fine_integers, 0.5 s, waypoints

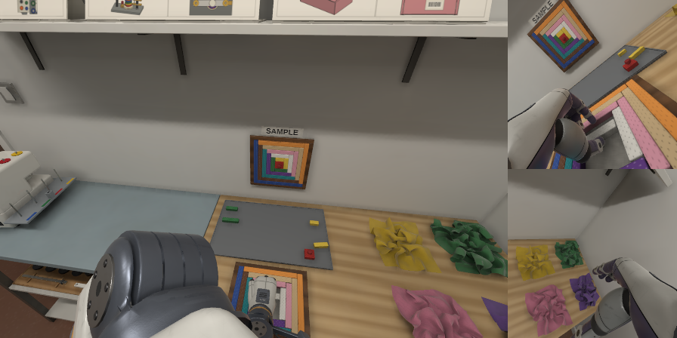R 594 34 522, 0 0 -100, 100 0 0, 96, tips 15 -12 123, 21 106 124, 4 106 125, -13 107 122, -28 104 102. L 301 328 34, 24 30 -92, -58 -71 -39, 13, tips 15 -27 124, 15 -67 125, 7 -44 71, -10 -40 66, -21 -39 59. Base. Camera 95 74 739, 42 70 -58, 86 -52 0
59439,3401,52210,-22212,-22214,-7,9600,1493,-1203,12307,2112,10564,12424,394,10632,12533,-1255,10667,12163,-2815,10435,10223,30133,32848,3416,-26019,9280,-1864,1329,1482,-2705,12404,1503,-6678,12516,651,-4391,7140,-966,-4032,6570,-2093,-3873,5911,0,0,0

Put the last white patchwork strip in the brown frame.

59468,3462,52221,-22218,-22214,-3,9600,1492,-1200,12307,2113,10562,12425,393,10631,12533,-1256,10666,12164,-2816,10434,10224,31547,34621,3373,-25965,9248,-1930,1321,1495,-2687,12407,1487,-6655,12511,651,-4391,7340,-970,-4032,6531,-2064,-3876,5913,-6,1,0
